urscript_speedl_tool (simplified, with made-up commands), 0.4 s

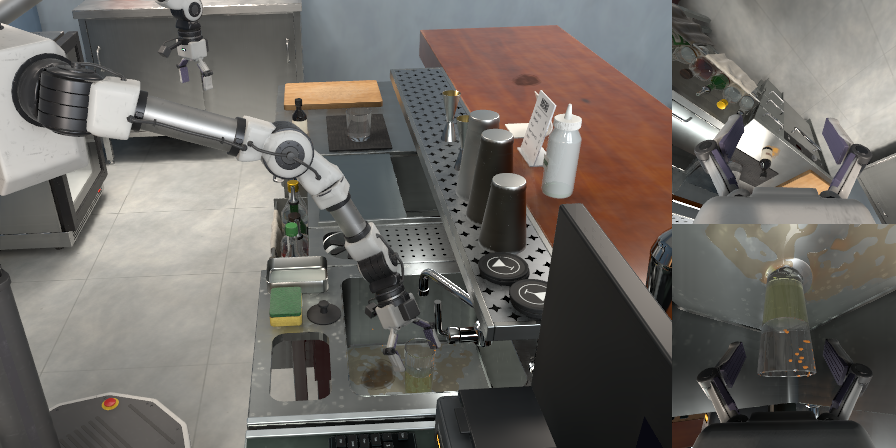R 149 949 1084, 38 82 -43, 75 0 66, 95. L -413 615 1884, 0 100 0, -74 0 68, 96. Camera 1666, -1 50 87, 100 2 0

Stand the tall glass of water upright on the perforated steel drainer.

right: speedl(in_tool([0.000, 0.000, 0.001, 0.00, 0.00, 0.00]), a=5)
right: rq_move(108)
left: speedl(in_tool([0.000, 0.000, 0.000, 0.00, 0.00, 0.00]), a=5)
left: rq_move(0)
